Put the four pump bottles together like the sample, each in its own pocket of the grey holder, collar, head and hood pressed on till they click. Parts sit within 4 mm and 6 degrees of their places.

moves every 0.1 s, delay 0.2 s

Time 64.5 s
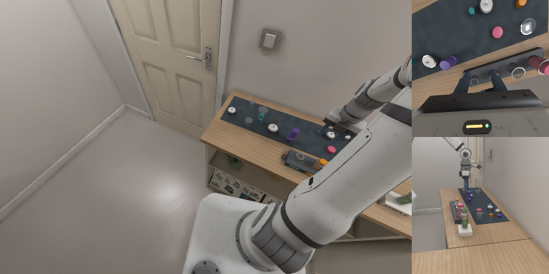C556 R620643344500600500575500434046e573526290

R474510529501491501500
R483514519501494501500
R491515510501496500500
R497512504
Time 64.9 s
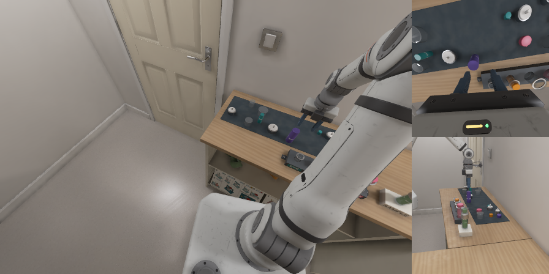C556 R607646360500600500585500448046e569529299

R499508501
hold
hold
hold
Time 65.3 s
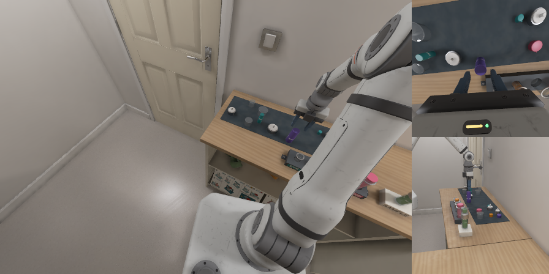C556 R604651363500600500587500451046e570531303

R501509499
R501518499
R501518500
R500510500500500500481
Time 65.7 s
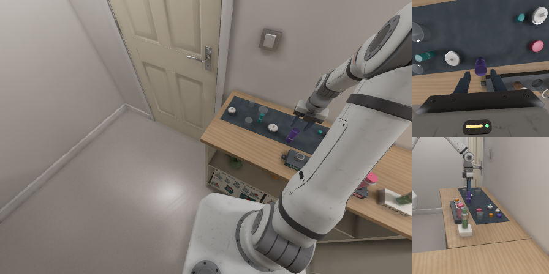C556 R604653363500600501587500451046e570531303

R500505499
R500502500
hold
hold
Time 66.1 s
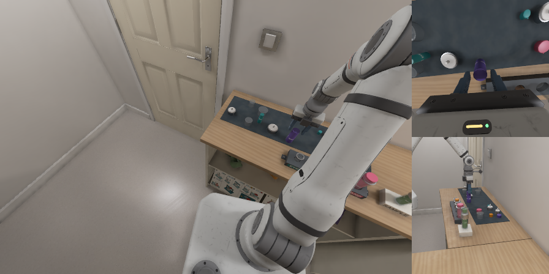C556 R604658362500600500587500451046e572533306

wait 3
R500500500500500500494
hold
hold
R501492498
R503483495500501500500
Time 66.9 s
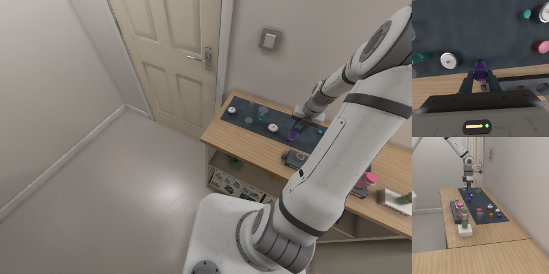C556 R604658362500600500587500451032e572534306

R508476488500504500500
R514473479500507500500
R521472470500509500500
R526472463499510500500
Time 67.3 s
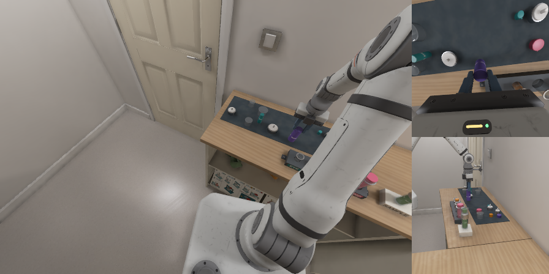C556 R606653360500600500586500449031e571531302

R528474460499512500500
R529476460500512500500
R529477459500512500500
R529476458499512500500
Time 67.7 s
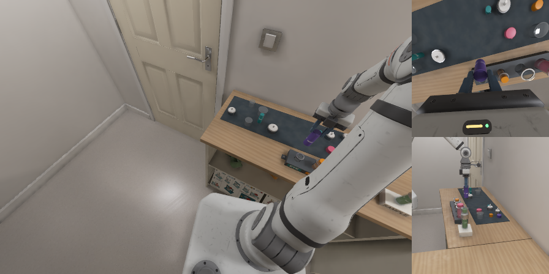C556 R616641346500600500577500437031e571525290

R529477458499513500500
R529480459499513500500
R527486463500511500500
R523493468500509499500
